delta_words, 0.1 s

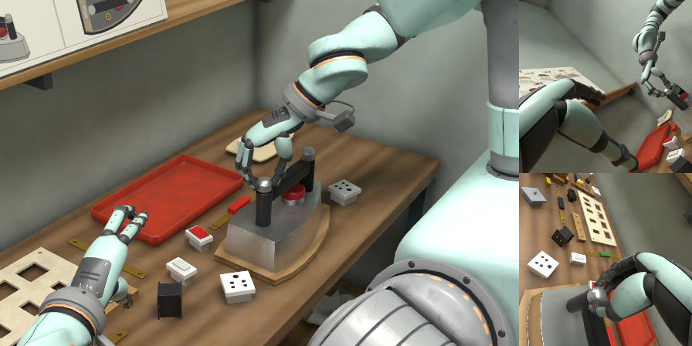R 20 510 893, 0 100 1, -100 0 -10, 16, tips 13 24 104, 20 54 105, 5 53 105. L -135 484 658, 17 53 83, -10 85 -52, 81, tips 13 10 103, 18 -89 104, 3 -90 105. Base. Camera 650, 1 49 87, 100 -3 0

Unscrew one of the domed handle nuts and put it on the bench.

R up 3 near 1 cw 9 close 13t499500500i500501500m500501500 L right 0i500500500 B500500500
